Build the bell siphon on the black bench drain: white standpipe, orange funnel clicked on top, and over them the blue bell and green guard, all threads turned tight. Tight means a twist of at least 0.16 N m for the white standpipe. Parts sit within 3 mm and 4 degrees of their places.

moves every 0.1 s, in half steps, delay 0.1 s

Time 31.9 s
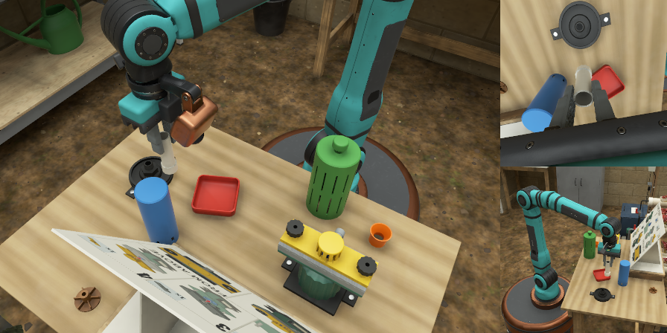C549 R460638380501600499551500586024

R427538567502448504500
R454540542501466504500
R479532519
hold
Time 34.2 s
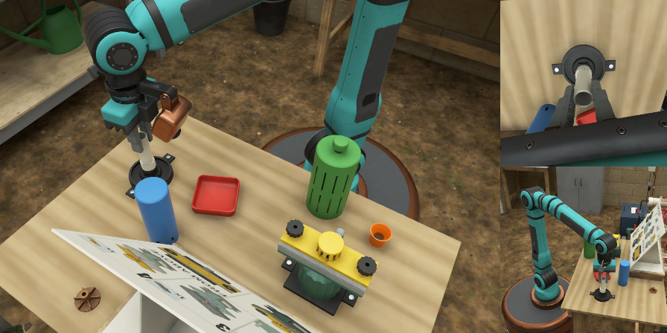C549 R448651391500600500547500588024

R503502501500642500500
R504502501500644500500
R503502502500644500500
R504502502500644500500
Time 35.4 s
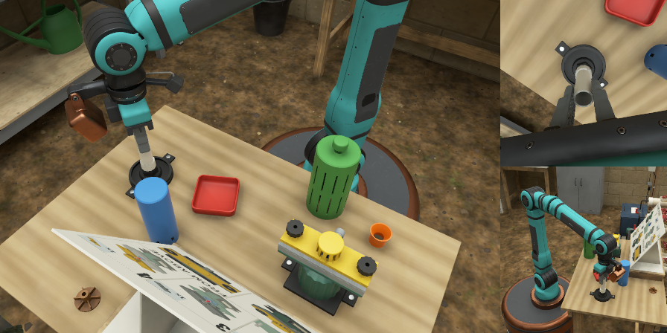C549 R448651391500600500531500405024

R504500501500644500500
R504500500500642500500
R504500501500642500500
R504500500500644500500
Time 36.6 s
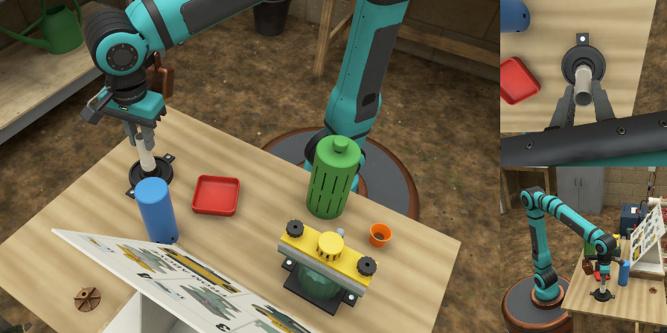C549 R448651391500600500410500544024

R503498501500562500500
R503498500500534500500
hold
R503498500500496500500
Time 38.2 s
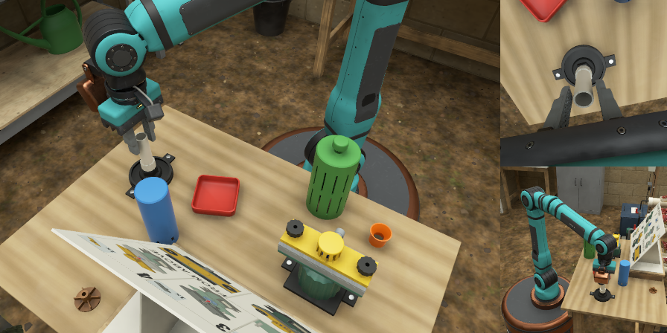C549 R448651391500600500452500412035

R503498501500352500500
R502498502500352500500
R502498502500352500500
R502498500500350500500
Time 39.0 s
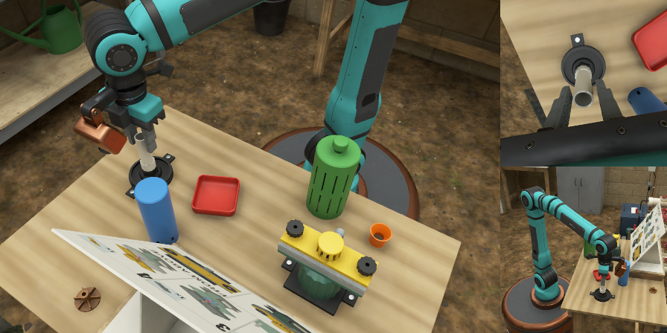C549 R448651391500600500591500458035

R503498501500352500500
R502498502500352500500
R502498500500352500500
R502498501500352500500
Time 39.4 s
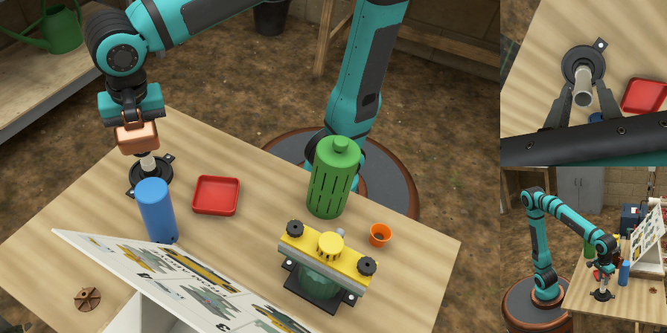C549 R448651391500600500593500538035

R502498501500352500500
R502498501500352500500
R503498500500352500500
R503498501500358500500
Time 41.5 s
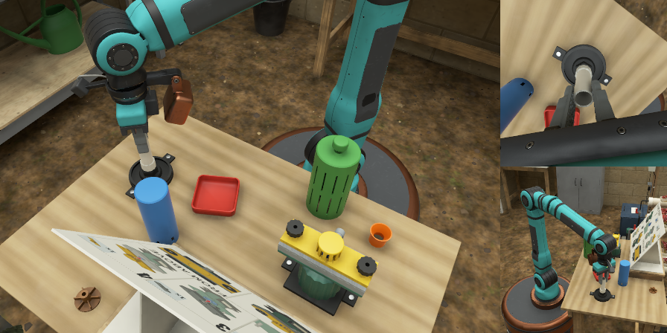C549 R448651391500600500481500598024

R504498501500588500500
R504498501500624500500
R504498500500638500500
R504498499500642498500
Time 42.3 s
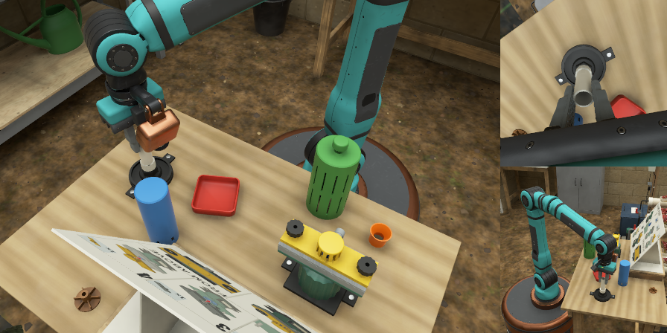C549 R448651390500600500581500559024

R504498502500644500500
R504498501500644500500
R504498500500644500500
R504498501500644500500
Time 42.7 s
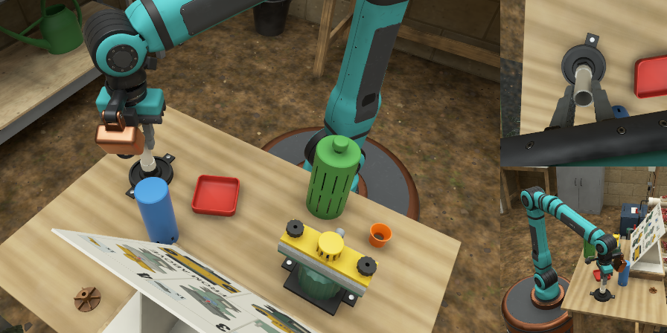C549 R448651390500600500599500485024

R504498501500646500500
R505498501500646500500
R506498500500644500500
R506496502500644500500
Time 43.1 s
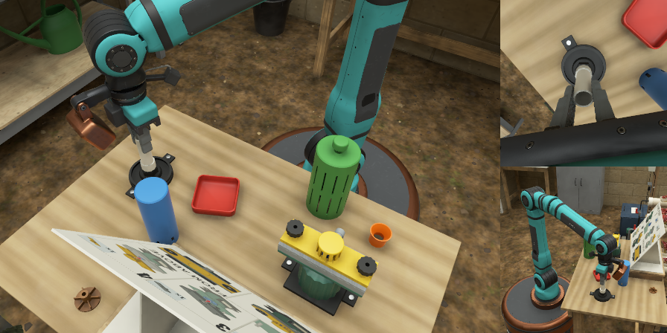C549 R448651390500600500558500419024

R506496501500644500500
R506496499500644500500
R506496500500644500500
R506496499500644500500
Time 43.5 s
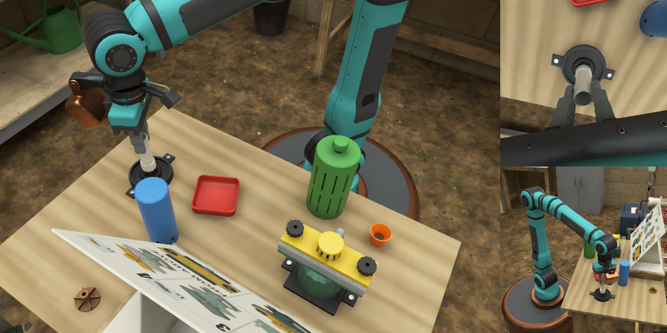C549 R448652391500600500484500401024

R506496500500644500500
R506496499500644500500
R506496500500646500500
R506496499500646500500
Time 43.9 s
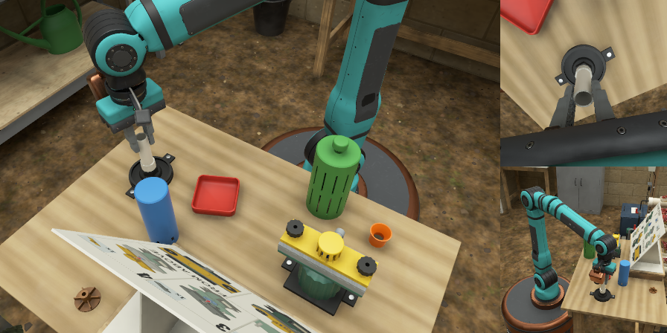C549 R448652391500600500419500442024

R505496498500644500500
R504496499500644500500
R504496498500640500500
R504496499500622500500
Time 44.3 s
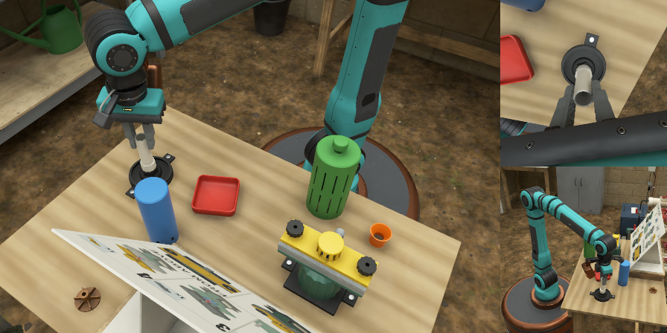C549 R448652391500600500401500517024

R504496499500598500511
R503496498500564500500
hold
hold
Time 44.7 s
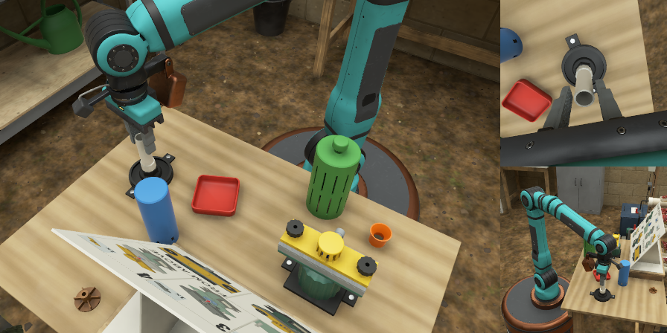C549 R448652390500600500427500569035

R501496501500496500500
R503496503500456500500
R503498503500412500500
R503498500500376500500
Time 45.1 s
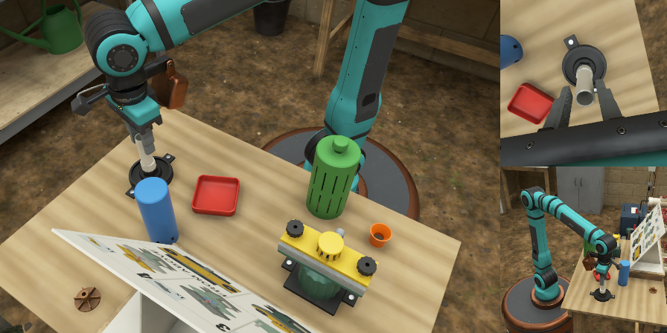C549 R448651390500600500427500569035

R503498500500360500500
R503498501500354500500
R502498501500352500500
R502498502500352500500
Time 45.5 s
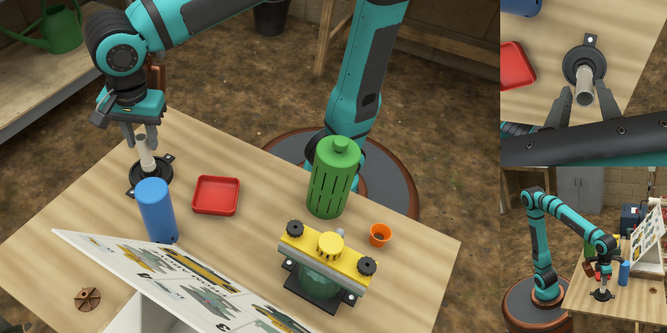C549 R448651390500600500400500505035

R502496500500352502500
R502496501499352502500
R503496499499352502500
R503498500500352500500
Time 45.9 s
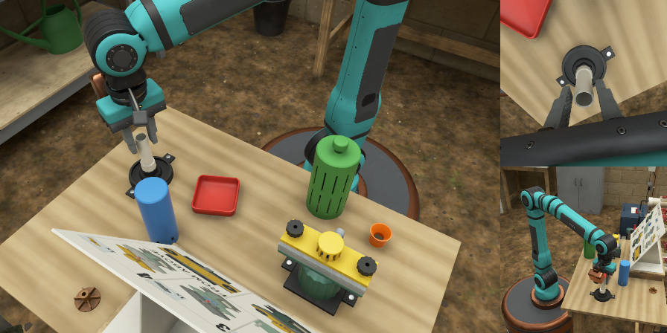C549 R448651390500600500428500430035

R503498501500350500500
R503498501500350500500
R502498502500352500500
R502498502500352500500
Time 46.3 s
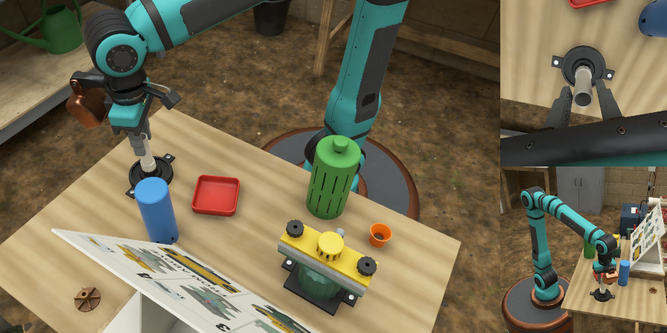C549 R448651390500600500502500400035

R502498500498352500500
R502498501498352499500
R502498501498352499500
R501498501500352500500
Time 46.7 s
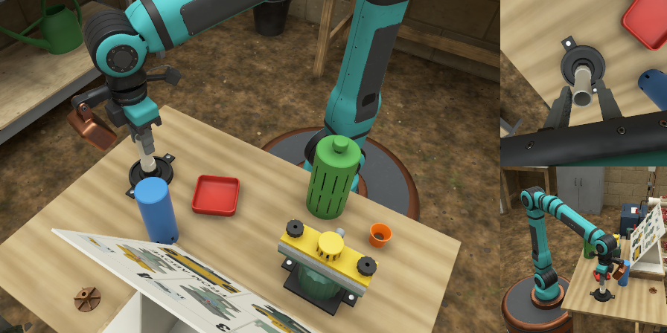C549 R448651390500600500574500433035

R503496501500352500500
R503496501500352500500
R502496502500352500500
R502498502500352500500
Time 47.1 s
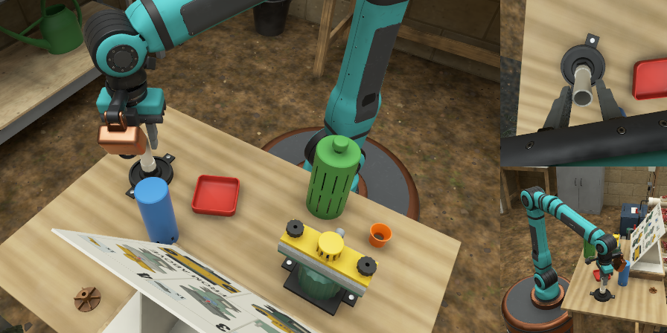C549 R448651390500600500600500508035

R502498501500352500500
R502498501500352500500
R503498500500352500500
R503498500500350500500
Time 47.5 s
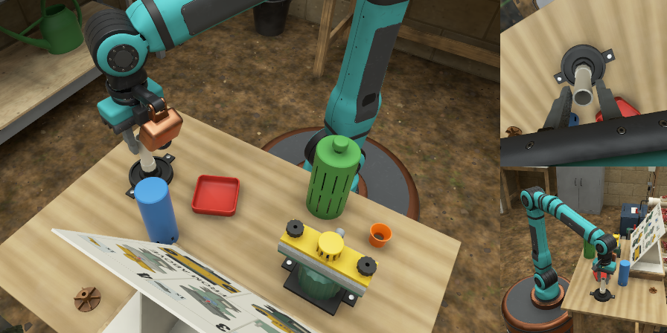C549 R448651390500600500563500578035

R503498501500358500500
R502498501500396500500
hold
hold
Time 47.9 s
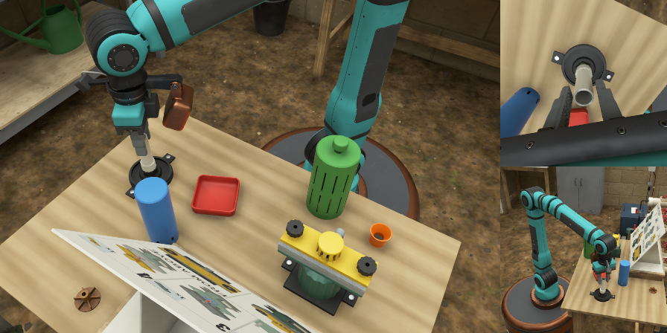C549 R448651390500600500491500600035

R502496500500492500483
hold
R502496500500500500500
hold
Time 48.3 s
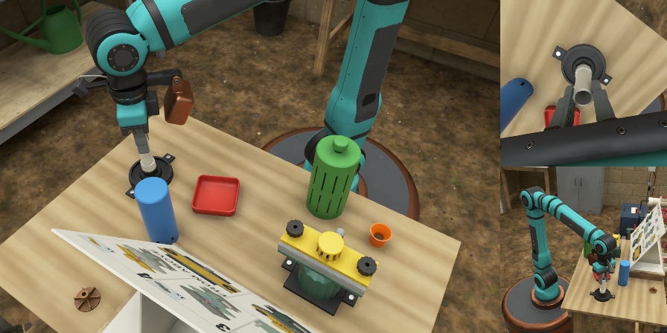C549 R448651391500600500481500598024

R502496500500500500492
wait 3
R502496500500544500500
R502496500500588500500
R502496500500624500500
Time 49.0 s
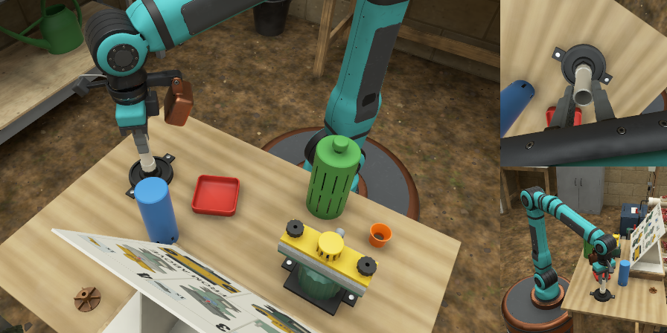C549 R448651391500600500491500600024

R502496500500636500500
R502496500500642500500
R503496501500642500500
R503496501500644500500
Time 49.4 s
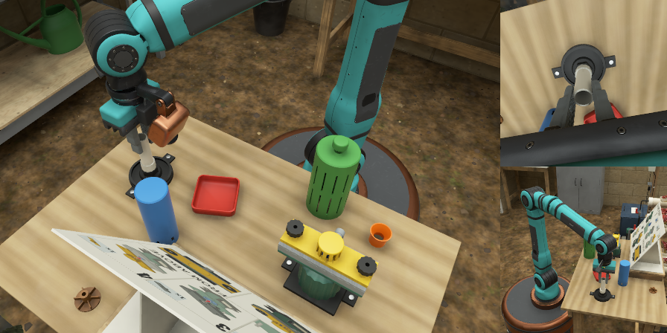C549 R448652390500600500560500580024

R503496503500644500500
R503496502500644500500
R504496502500642500500
R503496503500642500500
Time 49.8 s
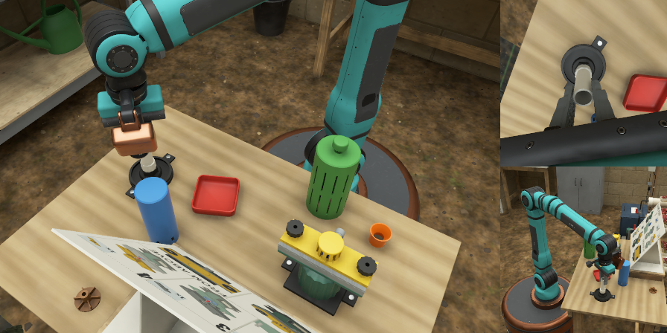C549 R448652390500600500599500513024

R504496502500642500500
R505496503500644500500
R505496502500644500500
R506496501500644500500
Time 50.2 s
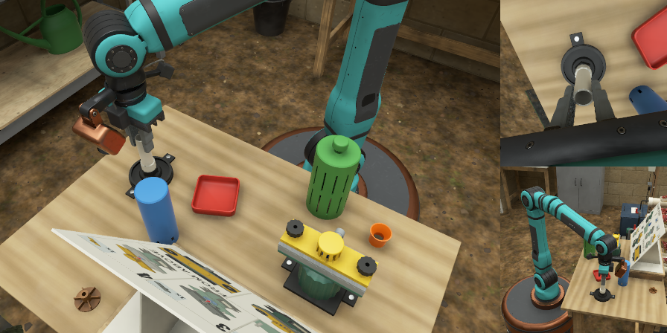C549 R447652390500600500579500439024

R507496502500644500500
R506496502500644500500
R506496501500644500500
R508494502500642500500
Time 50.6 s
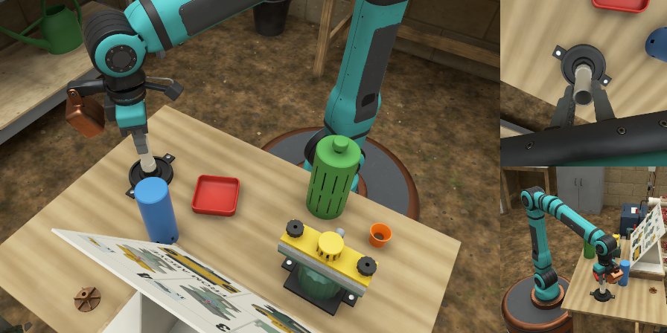C549 R447652391500600500513500401024

R508494500500642500500
R508494499500642500500
R506494500500644500500
R506494499500644500500
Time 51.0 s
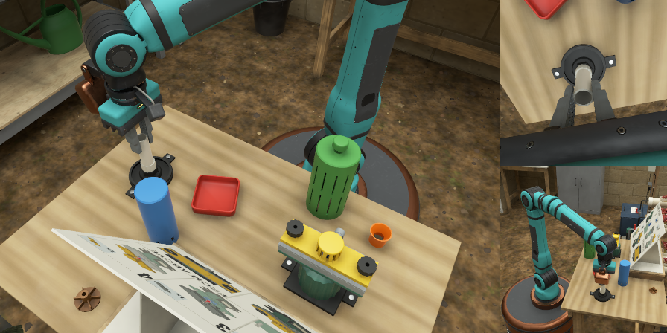C549 R447652391500600500439500421024

R507494499500644500500
R507494497500644500500
R505494498500642500500
R505494497500642500500
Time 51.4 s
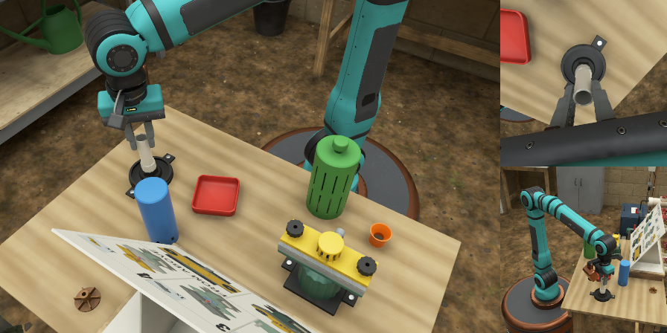C549 R448652391500600500401500488024

R504494498500640500500
R504494497500622500500
R503494497500598500511
R503494498500562500500
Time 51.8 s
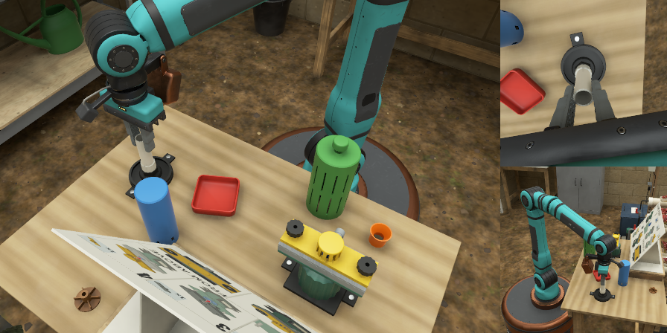C549 R448652391500600500418500557024

hold
hold
R501498501500496500500
R503498500500456500500
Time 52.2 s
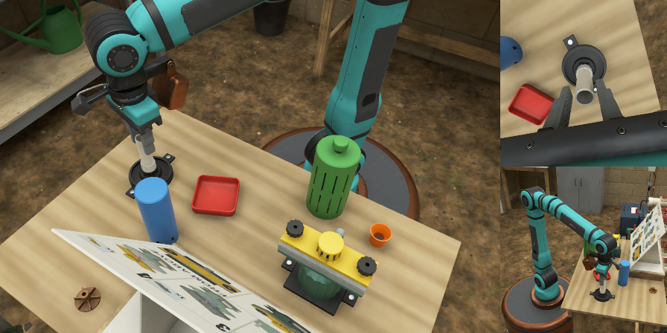C549 R448651390500600500431500573035

R503498500500410500500
R503498500500376500500
R503498500500360500500
R503496501500354500500
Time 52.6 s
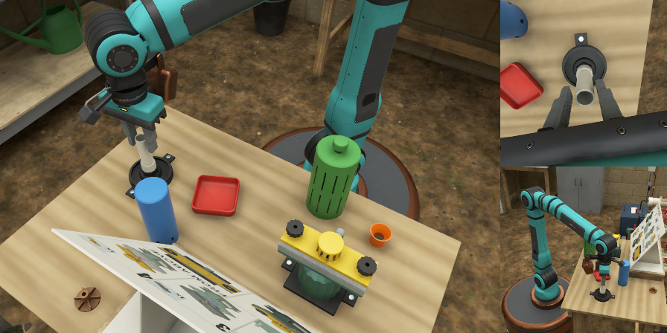C549 R448651390500600500406500534035

R502496501500352500500
R502496502500352500500
R502498502500352500500
R502498501500352500500
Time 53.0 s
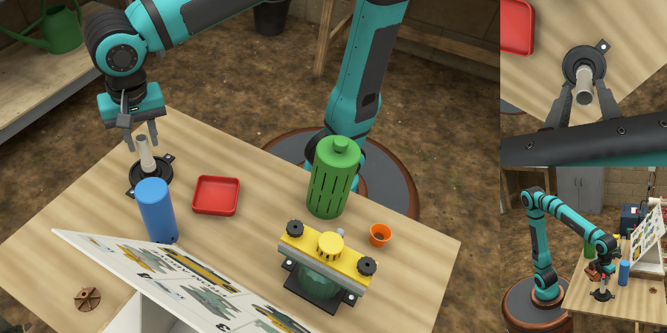C549 R448651390500600500411500455035

R502498501499352502500
R503498500499352501500
R503498501498352501500
R503498501500352500500
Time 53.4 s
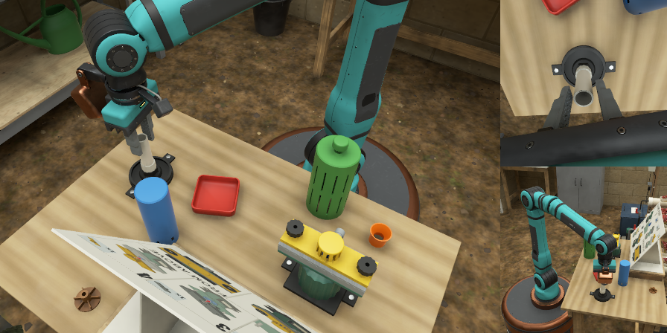C549 R448651390500600500471500404035

R502498502500352500500
R502498502500352500500
R502496500500352500500
R502496501500352500500
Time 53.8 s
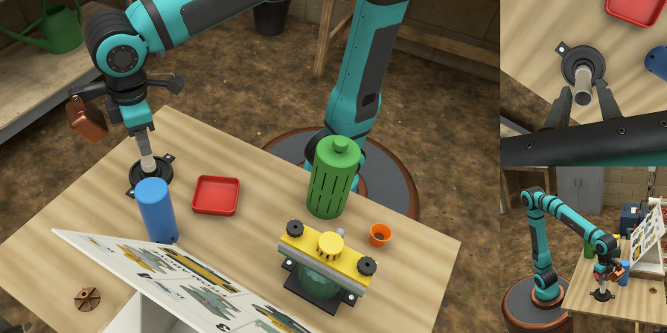C549 R448652390500600500550500413035

R502496501500350500500
R503498500499350499500
R503498501499352498500
R503498501500352500500
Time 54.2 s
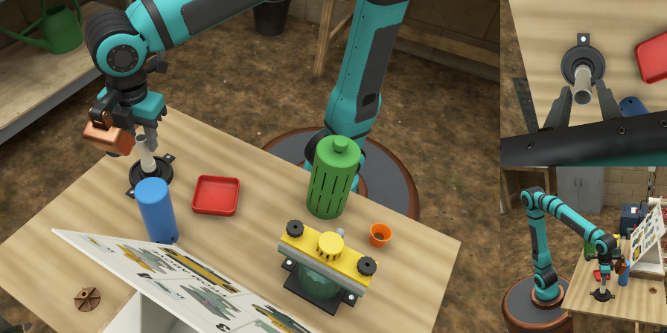C549 R448651390500600500598500478035

R502498502500352500500
R502498502500352500500
R502498501500352500500
R502498501500352500500
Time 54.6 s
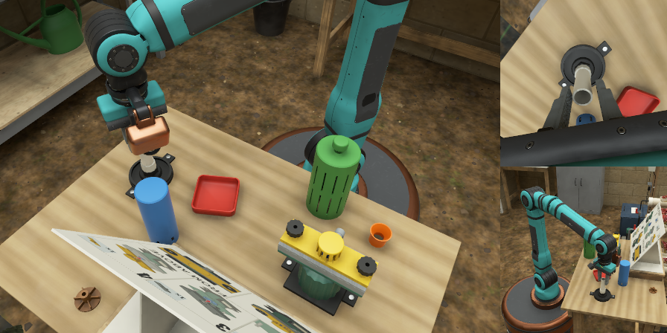C549 R448651390500600500583500556035

R503498500500360500500
R503496500500396500500
hold
hold
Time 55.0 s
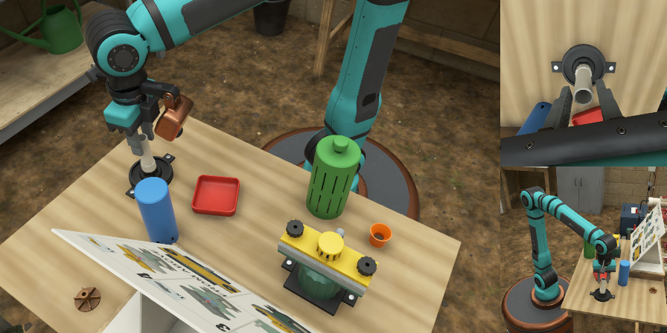C549 R448651390500600500527500596035

R502498501500492500483
hold
R502498502500500500500
hold
R502498500500500500492
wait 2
R502498502500544500500
